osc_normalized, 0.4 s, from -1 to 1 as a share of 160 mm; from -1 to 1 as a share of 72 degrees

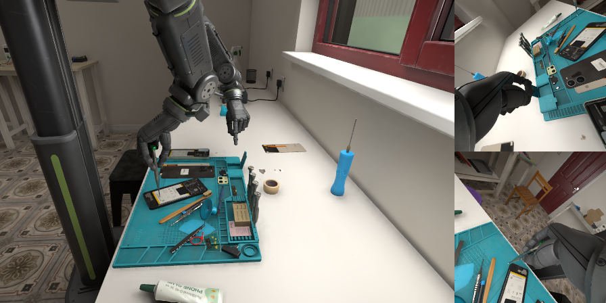R 174 -349 895, -3 -1 -100, -100 -7 3, 2, tips 12 32 104, 20 46 106, 5 47 106, -8 34 52, -18 34 47. L 421 -119 842, -6 0 -100, -13 99 1, 0, tips 28 -65 79, 24 -89 104, 5 -33 54, -8 -32 49, -18 -31 46. Base. Camera 189 -866 1180, 25 86 -45, 96 -26 2

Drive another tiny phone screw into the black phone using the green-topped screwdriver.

[0.273, 0.335, -0.084, -0.001, -0.006, 0.271, 1.00, 0.000, 0.000, 0.000, 0.000, 0.000, 0.000, 0.000, 0.000, 0.000, 0.000, 0.000, 0.000, 0.000, 0.000, 0.000, 0.000, 0.000, 0.000, 0.000, 0.000, 0.000, 1.00, 0.000, 0.000, 0.000, 0.000, 0.000, 0.000, 0.000, 0.000, 0.000, 0.000, 0.000, 0.000, 0.000, 0.000, 0.000, 0.000, 0.000, 0.000]
